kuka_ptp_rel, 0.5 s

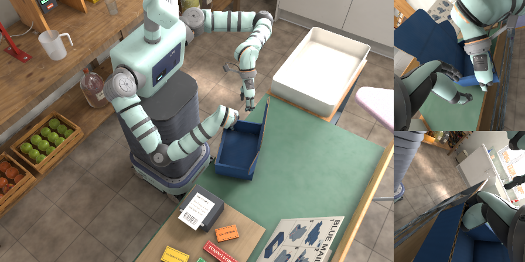R joints 58 26 -33 103 105 -104 -8, 463 1 26, 13 3 -99, -23 97 0, 3, tips 12 27 104, 18 41 105, 4 44 103. L joints 85 56 -55 118 98 -86 71, 481 51 136, -9 -6 -99, -80 60 4, 44, tips 13 -11 104, 17 -67 105, 3 -67 105. Torso joints 189. Base. Camera 884 -719 1175, -38 43 -82, 80 59 -6

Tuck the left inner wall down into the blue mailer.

R: PTP_REL {A1 0.06, A2 -0.03, A3 -0.08, A4 0.12, A5 -0.06, A6 -0.01, A7 0.19}
R: GRIP(0.0)
L: PTP_REL {A1 7.28, A2 -9.41, A3 -5.67, A4 -14.70, A5 8.44, A6 -7.97, A7 -7.92}
L: GRIP(43.9)
